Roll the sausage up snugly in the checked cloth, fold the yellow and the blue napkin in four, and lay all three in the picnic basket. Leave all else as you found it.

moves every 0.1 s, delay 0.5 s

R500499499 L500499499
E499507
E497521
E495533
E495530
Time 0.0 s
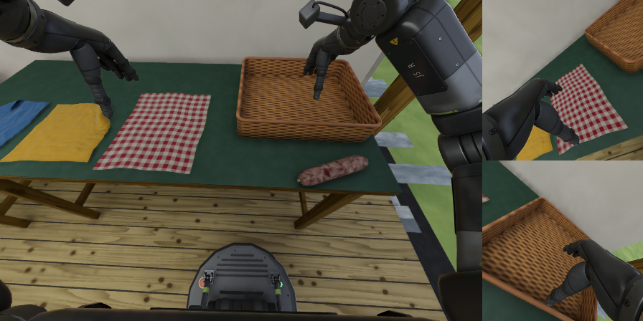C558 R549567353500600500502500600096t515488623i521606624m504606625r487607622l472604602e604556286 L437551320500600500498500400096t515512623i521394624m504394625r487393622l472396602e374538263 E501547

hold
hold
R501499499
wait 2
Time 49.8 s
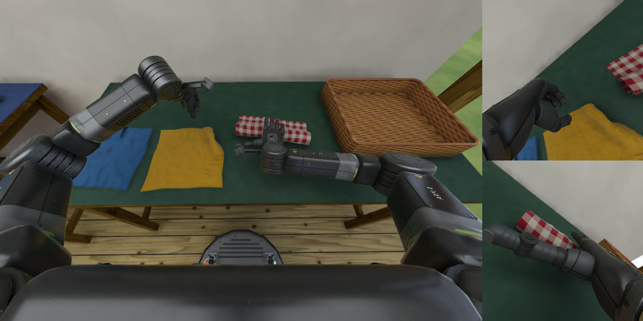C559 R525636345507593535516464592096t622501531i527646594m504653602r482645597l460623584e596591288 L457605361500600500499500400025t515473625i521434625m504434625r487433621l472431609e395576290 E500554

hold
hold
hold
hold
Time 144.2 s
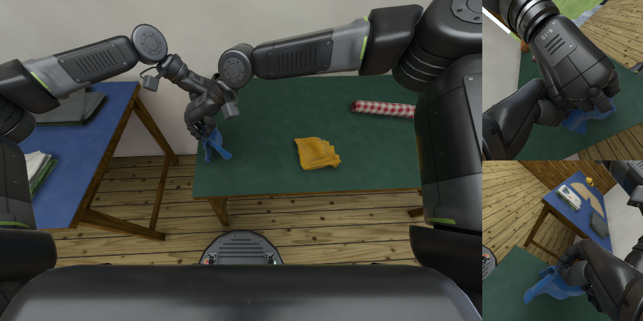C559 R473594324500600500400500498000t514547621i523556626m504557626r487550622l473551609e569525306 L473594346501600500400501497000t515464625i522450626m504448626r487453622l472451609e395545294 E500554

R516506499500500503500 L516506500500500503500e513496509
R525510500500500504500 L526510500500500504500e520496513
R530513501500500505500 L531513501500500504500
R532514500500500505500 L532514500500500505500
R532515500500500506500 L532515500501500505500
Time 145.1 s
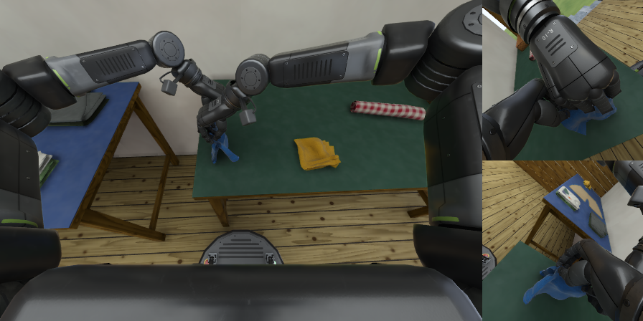C559 R482599325495600500400495498000t514547621i523556626m504557626r487550622l473551609e582532304 L483599347495600500400495497000t515464625i522450626m504448626r487453622l472451609e404545300 E500554

R526522500500500506500 L525521499500500506500
R525521500500500506500 L525521500501500506500
R524522500500500507500 L524522500501500507500e536504508
R524522500500500507500 L525522500500500507500
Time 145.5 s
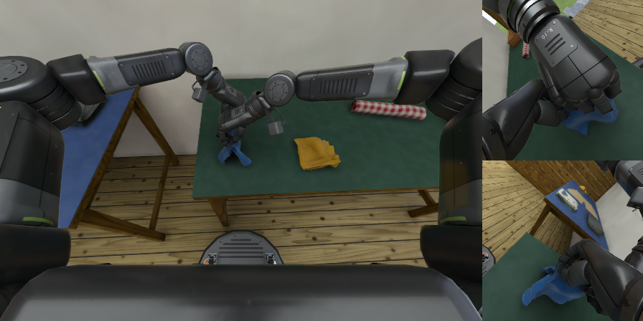C559 R494605325487599500401487498000t514547621i523556626m504557626r487550622l473551609e595540300 L495605347488599500401488497000t515464625i522450626m504448626r487453622l472451609e416545306 E500554

R525522500500500507500 L524521500500500507500
R524522500500500507500 L524522499500500507500
R522519499500500506500 L521518499501500506500
R519516499500500505500 L519515499501500505500
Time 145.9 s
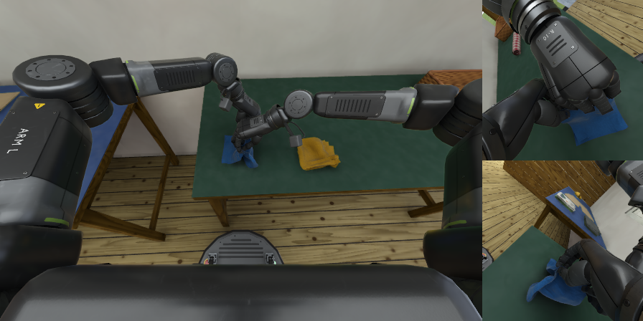C559 R504614325478598500403478498000t514547621i523556625m504557626r487550622l473551609e605553293 L505614347479598500402479497000t515464625i522450626m504448626r487453622l472451609e429547309 E500554

R517512500500500505500e509513487 L516511500500500505500
R515510500499500504500 L515510500500500504500e527514498
R512507500499500503500 L512507500500500503500e520514497
R508504499500500502500 L508504499501500502500e513512498
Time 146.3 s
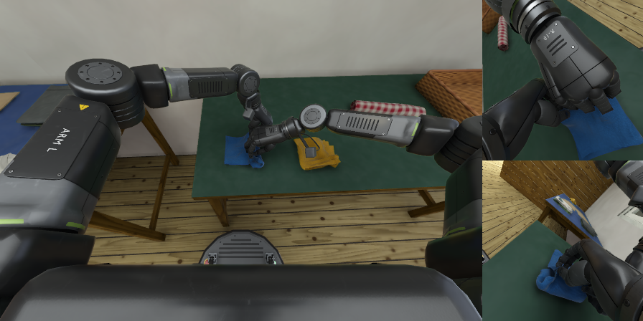C559 R513623326468595500405468498000t514547621i523556625m504557626r487550622l473551609e612565285 L514623348469595499405469497000t515464625i522450626m504448626r487453622l472451609e444551311 E500554

R504502498 L504501499
R501501499
L499499499500500500500
hold
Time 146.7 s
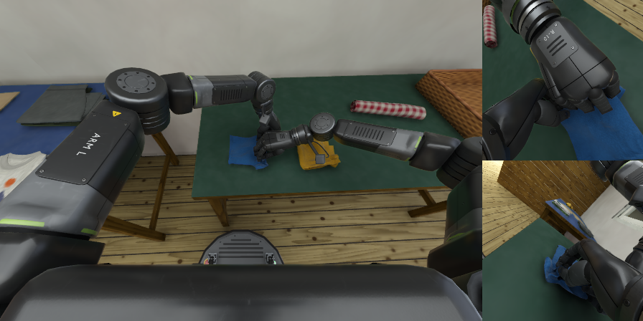C559 R520628326462593500408462498000t514547621i523556625m504557626r487550622l473551609e615569281 L521628348463593499407463497000t515464625i522450626m504448626r487453622l472451609e454555310 E500554

hold
hold
hold
L498499500
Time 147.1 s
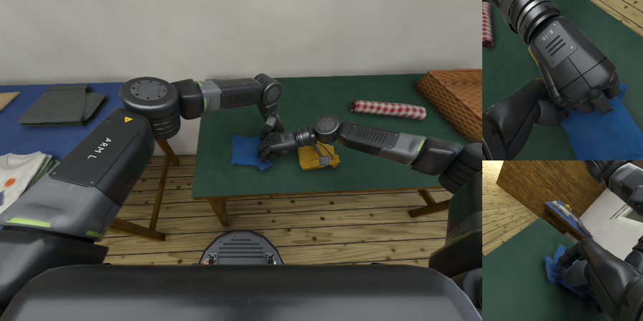C559 R522629326461592500408461498000t514547621i523556625m504557626r487550622l473551609e616570280 L523629348461592500408461497000t515464625i522450626m504448626r487453622l472451609e455557310 E500554

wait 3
R499500498500500500500t504518491i497485494m500492496r500502500l499503501 Lt504468485i497516492m501507495r500497500l499497501
Rt502498499i498501498m500505499r500509501l497513502 Lt502489495i499498499m500493499r499488501l497486502
Rt502474503i499519500m500517500r499526501l498525501 Lt500515500i500477501m500481500r499472501l498474502
Rt502466504i500520500m501522500r500528500l500526499 L499498499t500526500i499471500m500477500r500471501l500473500e500504500
Rt501463503i500523500m500520500r501521499 Lt500529501i499474499r501482499
Rt501469501i500512500m500510500l502510499 Lt500516500i498480498m500487500r501490498l502491498
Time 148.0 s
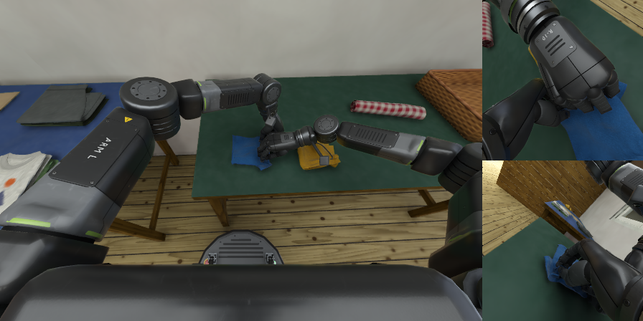C559 R522629326461592500408461498000t514547621i523556626m504557626r487550622l473551609e616570280 L522629348461592500408461497000t515464625i522450626m504448626r487453622l472451609e455557310 E500554

Rt501472499i500505500 Lt500505500i498484499m500492500l502494499
Rt501475499 Li499486499m500493500
Rt501477499 Lt500499500i499488500m500494500
Lm500495500
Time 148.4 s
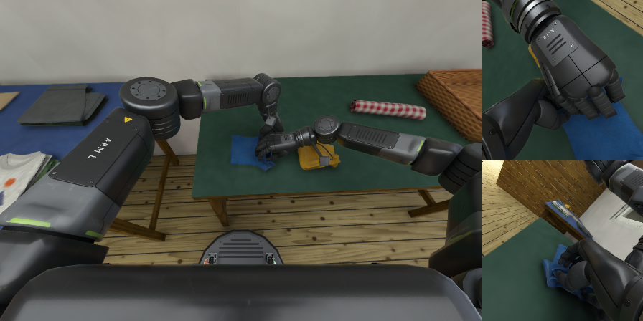C559 R522628326460592500408460498030t515529623i521573625m504575626r487576623l471577610e616569280 L522628348461592500408461497035t515479625i522431626m504428626r487425623l470424611e455557310 E500554

hold
Li500491501
Rt502484500 Lm500497501
hold
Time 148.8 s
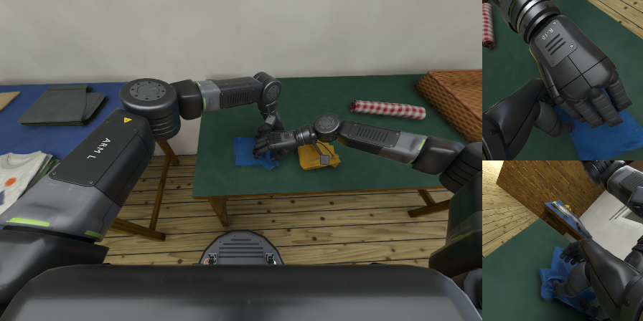C559 R522627327461592500408461497054t515512623i521581625m504581626r488582622l472584610e616569281 L523628348462592500408462497055t515488625i520419624m504419625r487419621l473416610e455557310 E500554

Rt502485500 Li500492501m500498501
R501507499t502486499 Li501492501m500499501
Rt502487499
Rt502488499
Rt502489499 Lm501499500
Rt502490499
